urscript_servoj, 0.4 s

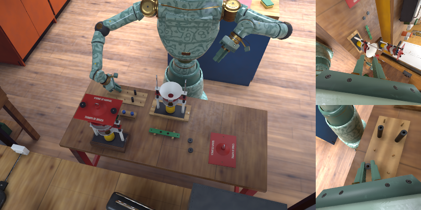R joints 50 70 -68 76 -94 90 -145, 385 -429 39, -19 49 -85, 93 37 0, 15. L joints 89 65 -56 134 117 -82 -49, 428 156 396, 41 -56 -72, 44 -58 69, 24. Torso joints 305. Base. Camera 1405 -39 1365, -56 -8 -82, -9 100 -3
servoj([0.8781, 1.2182, -1.1953, 1.3215, -1.6491, 1.5644, -2.5229]) # right
rq_move(221) # right
servoj([1.5578, 1.1285, -0.9742, 2.3340, 2.0368, -1.4320, -0.8550]) # left
rq_move(199) # left
set_torso([0.305])
set_base([0.000, 0.000, 0.0000])

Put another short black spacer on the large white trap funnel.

servoj([0.9465, 1.2802, -1.1716, 1.4523, -1.6796, 1.6401, -2.4392]) # right
rq_move(233) # right
servoj([1.5574, 1.1300, -0.9736, 2.3337, 2.0380, -1.4316, -0.8566]) # left
set_base([0.000, 0.000, 0.0003])
